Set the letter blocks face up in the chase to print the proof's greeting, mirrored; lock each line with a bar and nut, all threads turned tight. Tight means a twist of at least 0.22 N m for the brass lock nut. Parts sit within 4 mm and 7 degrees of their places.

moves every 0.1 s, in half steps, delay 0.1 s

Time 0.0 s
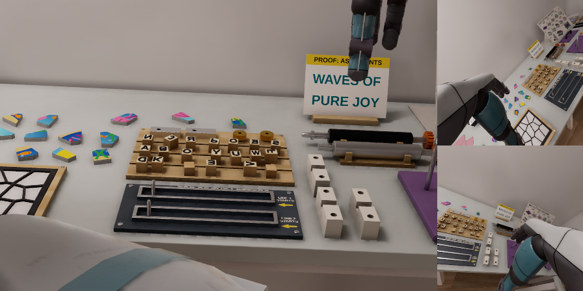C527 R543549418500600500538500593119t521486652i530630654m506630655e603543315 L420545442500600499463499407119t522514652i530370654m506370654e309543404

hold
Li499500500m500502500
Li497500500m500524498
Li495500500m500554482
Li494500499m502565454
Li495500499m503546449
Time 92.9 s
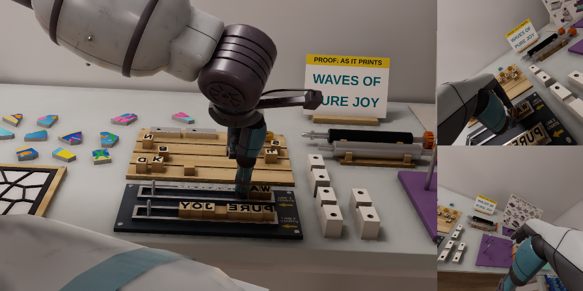C527 R593549418500600500538500593119t521486652i530630654m506630655e608548295 L511616456500600500498500400006t521462653i524424655m509445579e402522432

L504512499
L504508499
L503504500
hold
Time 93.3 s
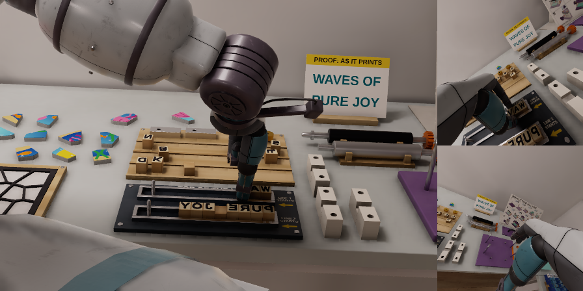C527 R593549418500600500538500593119t521486652i530630654m506630655e608548295 L512619456500600500498500400006t522461653i524424655m509445579e403523432

hold
Lt502494499i501506499
Lt499500500i500501500
Lt500501500i500499500
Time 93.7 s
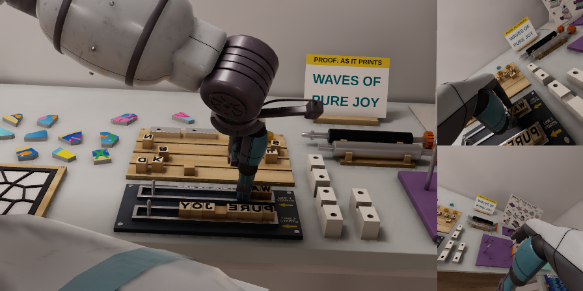C527 R593549418500600500538500593119t521486652i530630654m506630655e608548295 L512619456500600500498500400007t522462653i524424656m509445579e403523433

hold
Lt500501500i500499500
hold
Lt500505499i499495499m500500501
Lt501505500i499493499m500501506
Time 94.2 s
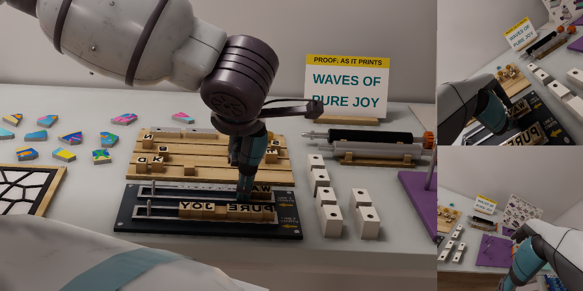C527 R593549418500600500538500593119t521486652i530630654m506630655e608548295 L512619456500600500498500400010t521464653i524422656m509445579e403523433

Lt500504500i499495499m500502509
Lt500501500m500501509
L500494500t500499500m499500507e503492497
L500482500502500499500i500501500m500500503e499484496
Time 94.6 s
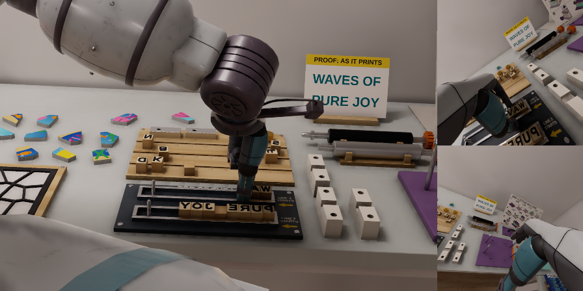C527 R593549418500600500538500593119t521486652i530630654m506630655e608548295 L512619456500600500498500400016t521468653i523416654m509447588e403523433

L503468510m500499502e498480494
L505458530m500499502
L510462557500498500500t500498500i500502500
L513476583e508504501
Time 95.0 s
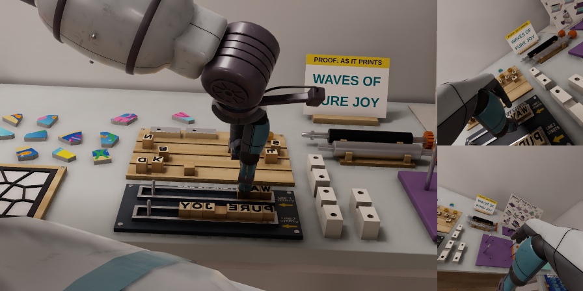C527 R593549418500600500538500593119t521486652i530630654m506630655e608549295 L513613458500600500498500400015t522467653i523417654m509446592e403520432

L517494599500498500500t500494499i500505499m500500497e515514503
L517498606t500501500i500499500m499500500e521518503
L516502602500498500500t500498500i500502500m500501500e524524503
L514504593t500502501i500498501m500500502e527526503
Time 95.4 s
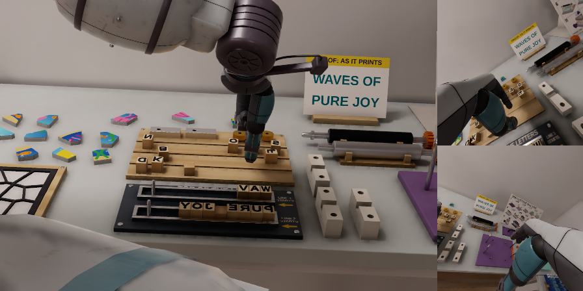C527 R593549418500600500538500593119t521486652i530630654m506630655e608548295 L515610474500600500500500400010t522463653i523420654m509445591e405522432

L512508579t500498500i500501500m501500500e525524502
L511512565t500501500i500499500m500500501
L509516545t500501500
L506510529
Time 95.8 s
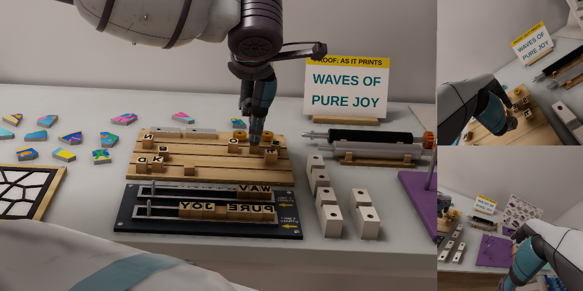C527 R593549418500600500538500593119t521486652i530630654m506630655e608549296 L518612494500600499500499400011t522464653i523419655m509446593e411528432

L502506514
L500502506
L501502502502498499500
hold
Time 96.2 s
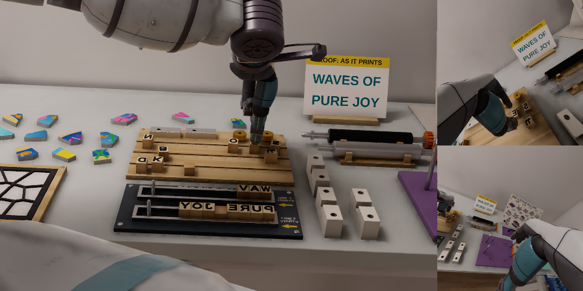C527 R593549418500600500538500593119t521486652i530630654m506630655e608549296 L518613498500600500500500400012t522465653i523418655m509446593e412530433

L500502500
hold
hold
hold
L500508506500502500500
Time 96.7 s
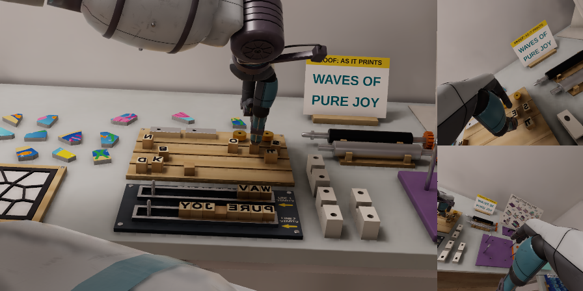C527 R593549418500600500538500593119t521486652i530630654m506630655e608549296 L519613498500600500501500400012t522465653i523418655m509446593e412530433

L501516510
L499522508498502501500
L501522504
L500518503
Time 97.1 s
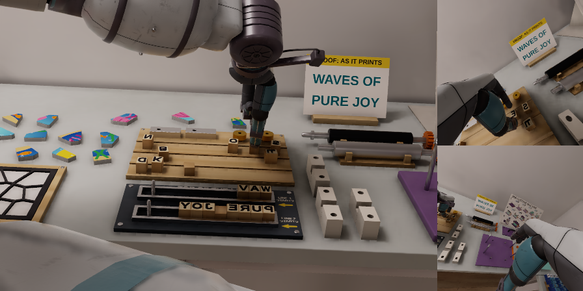C527 R593549418500600500538500593119t521486652i530630654m506630655e608549296 L519615499500600500500500400012t522465653i523418655m509446593e413532433

L500514500t500499500i500501500
L499508498t500495500i500504500
L500506500
Lt499496500i500504500
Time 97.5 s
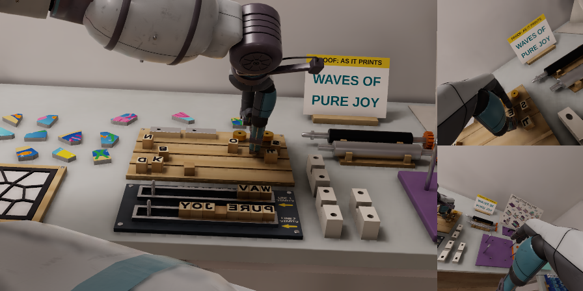C527 R593549418500600500538500593119t521486652i530630654m506630655e608549296 L519619499500600500500500400011t522464653i523419655m509446593e413534433

L500502500t499500500i500501500
Lt501496499i501505499m500500498
Lt501491497i501509497m500501496
L500498500t502489497i502511497
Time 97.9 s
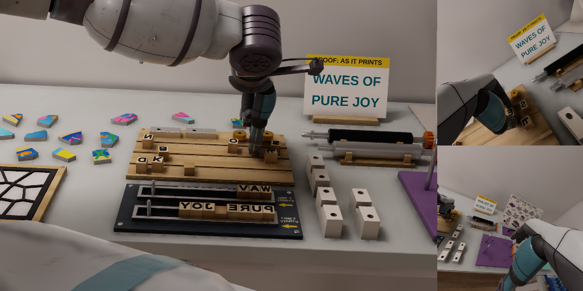C527 R593549418500600500538500593119t521486652i530630654m506630655e608549296 L518619499500600500500500400007t521461653i523422655m509446593e413534433

L500486500m500500496e503486497
L499470498t501489497m500500496
L496454483m500500496
L489454459m500500496
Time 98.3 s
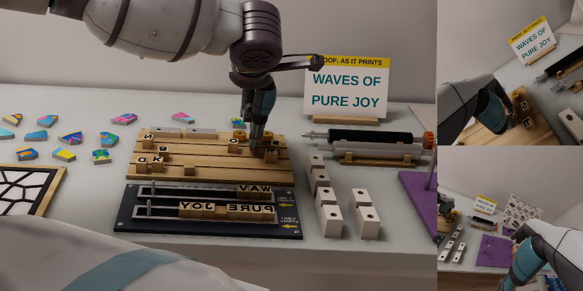C527 R593549418500600500538500593119t521486652i530630654m506630655e608548295 L518616499500600500500500400005t521460653i524423655m509446587e413532433

L480464430501498502500e465458496
L472486406501496502500m500500496e462460496
L470498391500496500500e459464495
L469504390498494501500t502489497m500499497e469470495
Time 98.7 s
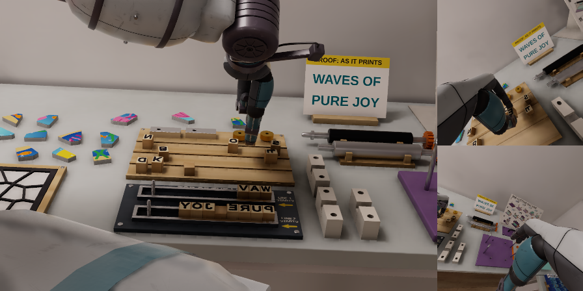C527 R593549418500600500538500593119t521486652i530630654m506630655e608548295 L516610489500600501501501400005t521460653i524423655m509446584e406524432

L471502398e472474495
L473506407498496501500e479484497
L479508423m500499498e487490498
L483514438e496494498
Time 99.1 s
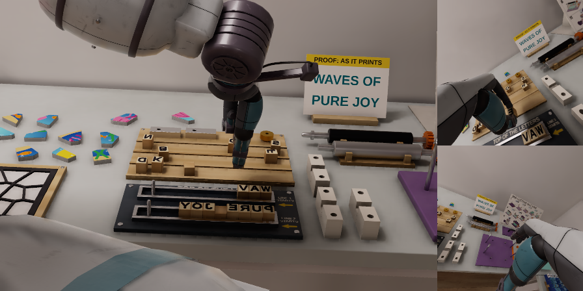C527 R593549418500600500538500593119t521486652i530630654m506630655e608548295 L509610466500600502504502400005t522460653i524423655m509445580e400519431

L489514459497498503500
L493508477
L497506490
L499504496
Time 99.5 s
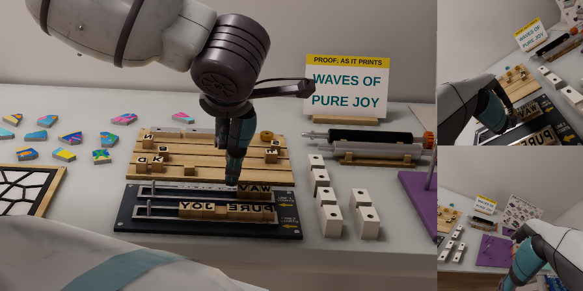C527 R593549418500600500538500593119t521486652i530630654m506630655e608548295 L507612457500600501506501400006t522460653i524423655m509444578e399518431

hold
hold
hold
L500506500499500498500
L499514498
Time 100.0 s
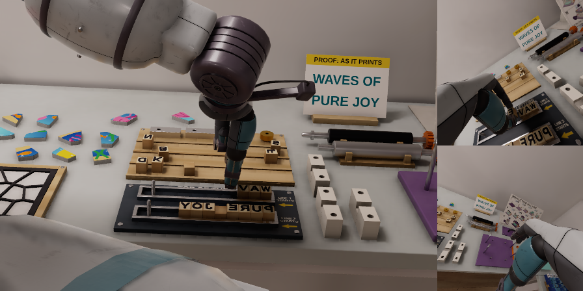C527 R593549418500600500538500593119t521486652i530630654m506630655e608548295 L506613456500600500506500400006t522460653i524423655m509444578e399519431

L499520498
L500522500
L503520500
L503516500
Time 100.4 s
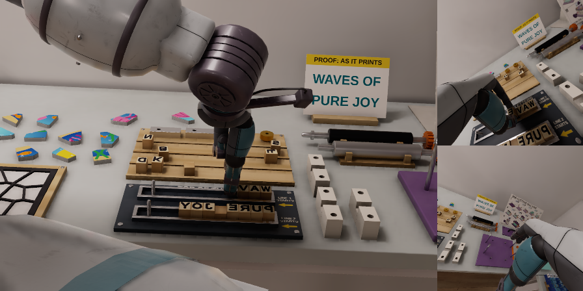C527 R593549418500600500538500593119t521486652i530630654m506630655e608548295 L506616455500600500506500400006t522460653i524423655m509444578e399521432

L504510499
L503508500
L503504500e504496499
hold
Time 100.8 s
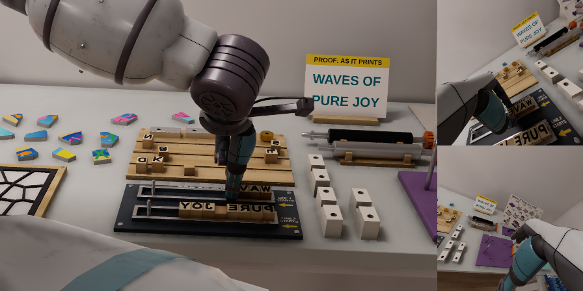C527 R593549418500600500538500593119t521486652i530630654m506630655e608548295 L507618455500600500506500400006t522460653i524423655m509444578e400523433

hold
Lt503490498
hold
hold
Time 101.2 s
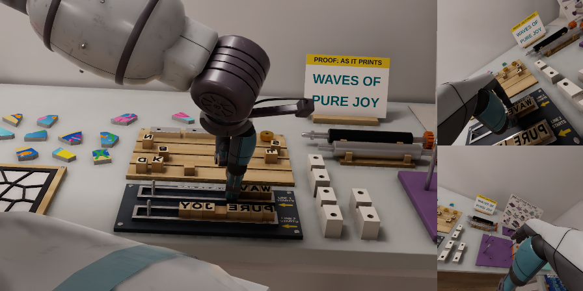C527 R593549418500600500538500593119t521486652i530630654m506630655e608548295 L507619455500600500506500400006t522460653i524423655m509444578e401522432

Lt501495499i500505499
Lt499500500i500501500
Li500499500
Lt500501500
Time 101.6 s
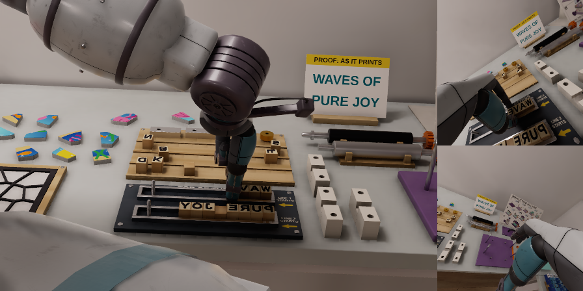C527 R593549418500600500538500593119t521486652i530630654m506630655e608548295 L507619455500600500506500400007t522461653i524422655m509444578e401522432

Li500499500
Lt500501500i500499500
Lt501504499i500496499
hold
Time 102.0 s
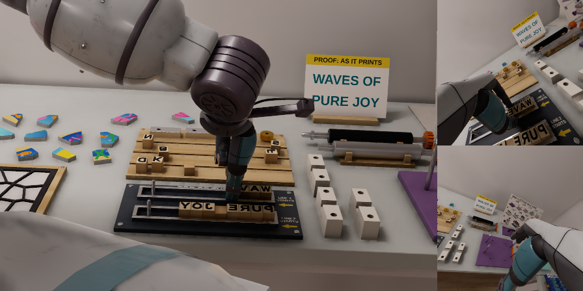C527 R593549418500600500538500593119t521486652i530630654m506630655e608548295 L507619455500600500506500400009t522462653i524420655m509444578e401522432

Lt500504500i499497500m500501504
Lm500501507
L500492500m500500507
L500480500m500500508
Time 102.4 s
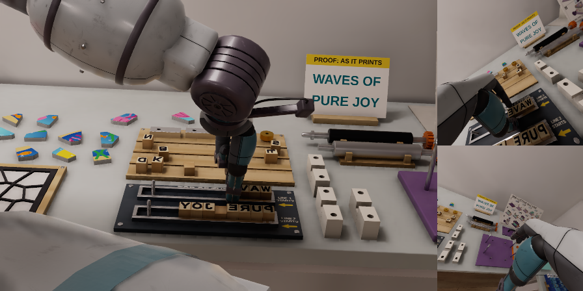C527 R593549418500600500538500593119t521486652i530630654m506630655e608548295 L507619455500600500506500400015t522467653i523416655m509446584e401522432

L508466512500498500500m500500506
L519458534500494500500m500501504
L534464561500488500500m500500503e536490493
L546480584500480500500e560504493
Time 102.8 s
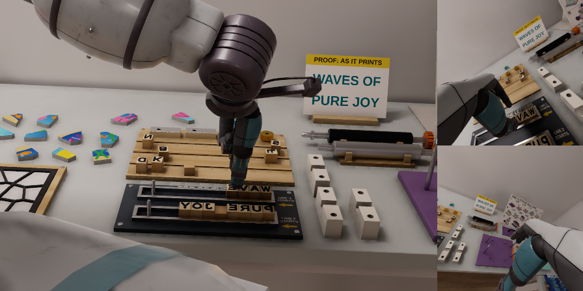C527 R593549418500600500538500593119t521486652i530630654m506630655e608548295 L509612460500600500509500400015t522467653i523416655m509446591e401520432

L554494596500474500500e580522495
L556500602500472500500m500500501e589530493
L553502599501472502500
L550502592503474500500
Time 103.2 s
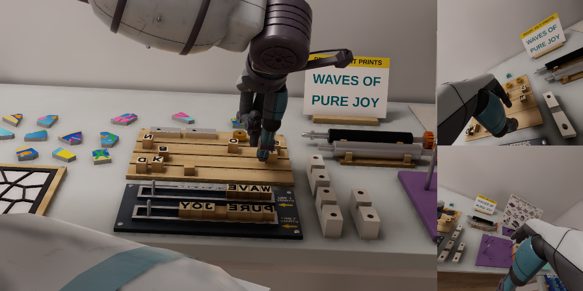C527 R593549418500600500538500593119t521486652i530630654m506630655e608548295 L520610480500600499526499403015t522467653i523416655m509446592e416523430

L544508579503478500500
L535512565504486499500e566534485
Re500500500 L523516546t500501500
L515512529502498499500
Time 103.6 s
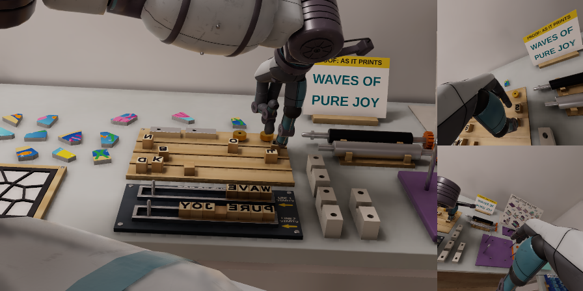C527 R593549418500600500538500593119t521486652i530630654m506630655e608548295 L527612493499600499538499408015t522467653i523416655m509446593e432532428

L509504516
L502506506
L501502502503500500500
hold
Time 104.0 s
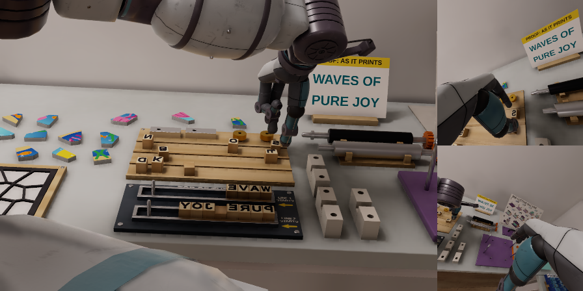C527 R593549418500600500538500593119t521486652i530630654m506630655e608548295 L529613498500600499539499408016t522468653i523416655m509446593e437534427

hold
L500500500
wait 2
L497508505
L495516510502502499500
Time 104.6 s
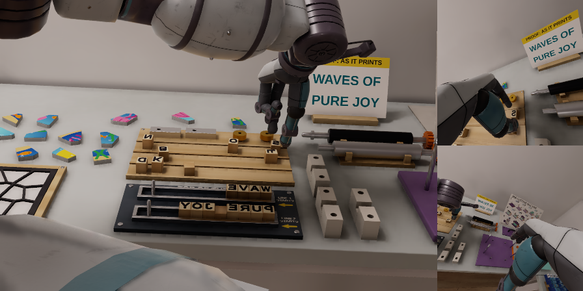C527 R593549418500600500538500593119t521486652i530630654m506630655e608548295 L529613498500600500539500408016t522468653i523416655m509446593e437534427

L495522510
L498522504
L500520500
L500514500t500498500i500501500
